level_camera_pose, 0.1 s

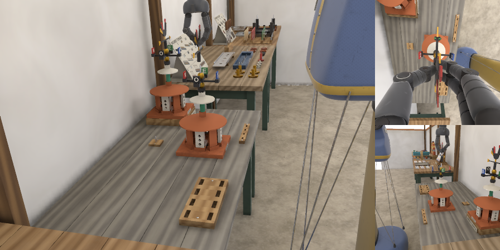R 31 272 1625, 3 100 -2, 96 -4 -27, 0, tips 0 -12 176, 15 8 178, -15 9 178. Base. Camera 784, -2 38 93, 100 6 0
R508568656503600498596496473000t500500500i500500500m500500500 B500500500

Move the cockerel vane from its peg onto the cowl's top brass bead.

R508569656504600498596495473000t500518492i500487494m500487494
